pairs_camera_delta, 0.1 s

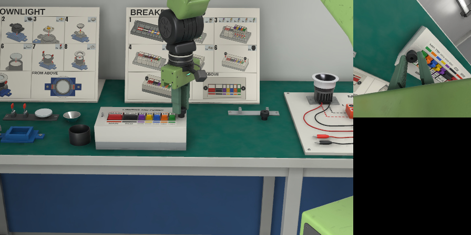R 11 -16 1581, 0 90 43, -60 35 -73, 24. Base. Camera 744, 0 -90 -43

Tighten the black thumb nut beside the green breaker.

position x=+1 y=-1 z=+1 rotation rx=+0.0 ry=+4.1 rz=+1.9 grip=-10 | base forward=+0 left=+0 turn_left=+0.0
